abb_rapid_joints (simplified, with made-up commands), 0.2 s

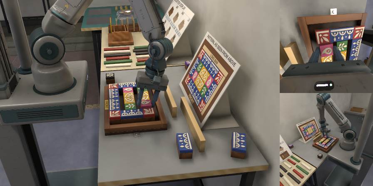R joints -18 38 -37 124 29 41 49, 406 -90 61, -24 0 -97, -97 -1 24, 43. Torso joints 532. Base. Camera 308 -972 640, 7 85 -52, 99 -10 -3
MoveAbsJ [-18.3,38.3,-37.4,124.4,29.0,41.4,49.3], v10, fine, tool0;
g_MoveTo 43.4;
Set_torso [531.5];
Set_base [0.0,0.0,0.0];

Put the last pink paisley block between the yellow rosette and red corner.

MoveAbsJ [-17.5,39.3,-36.2,124.5,30.2,40.0,48.6], v60, fine, tool0;
g_MoveTo 34.1;
